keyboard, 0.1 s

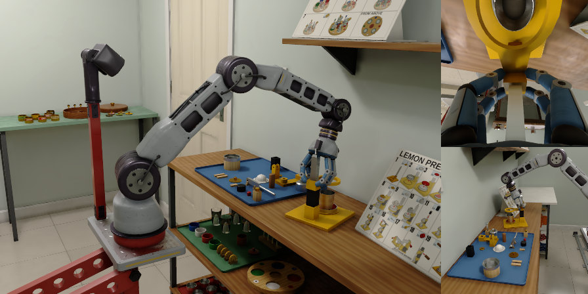R 319 486 1357, -28 92 -27, 72 1 -70, 30, tips 19 -22 146, 18 24 146, -18 24 146, -18 -22 146. Base. Camera 1449, 0 26 96, 100 -1 0

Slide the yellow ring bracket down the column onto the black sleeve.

> x1 thumb 0 -4 1 index 0 6 2 middle 0 6 2 ring 0 -6 2
